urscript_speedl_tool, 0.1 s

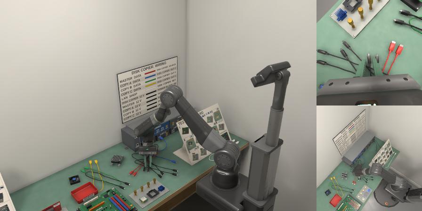R -110 1147 1460, -2 92 -39, -100 0 5, 21. Base. Camera 1189, -2 44 90, 100 4 0

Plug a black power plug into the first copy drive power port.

speedl(in_tool([-0.024, 0.009, 0.088, 0.00, -0.09, -0.11]), a=5)
rq_move(207)
set_base([0.000, 0.000, 0.00])
